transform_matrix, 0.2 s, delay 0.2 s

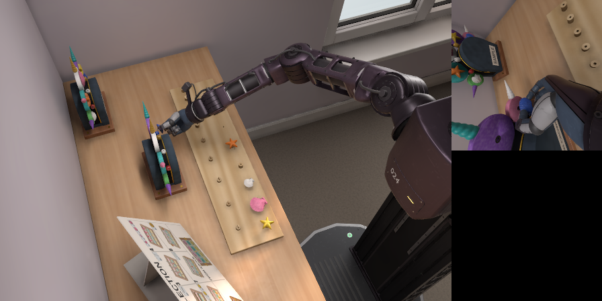R 563 -512 108, 97 18 -16, -3 -58 -82, 13, tips 14 21 90, 15 56 92, 5 37 56, -8 35 49, -18 34 45. Base. Camera 639 297 1215, -18 -51 -84, -94 34 0
matrix: 0.240 -0.031 0.970 0.563 -0.796 -0.578 0.179 -0.512 0.555 -0.815 -0.164 0.108; gripper: 0.013; thumb: 0.014 0.021 0.090; index: 0.015 0.056 0.092; middle: 0.005 0.037 0.056; ring: -0.008 0.035 0.049; little: -0.018 0.034 0.045
base: 0.000 0.000 0.000

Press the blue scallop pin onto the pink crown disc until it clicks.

matrix: 0.239 -0.029 0.971 0.575 -0.801 -0.570 0.180 -0.512 0.548 -0.821 -0.160 0.109; gripper: 0.009; thumb: 0.014 0.023 0.089; index: 0.015 0.052 0.090; middle: 0.005 0.037 0.055; ring: -0.008 0.034 0.050
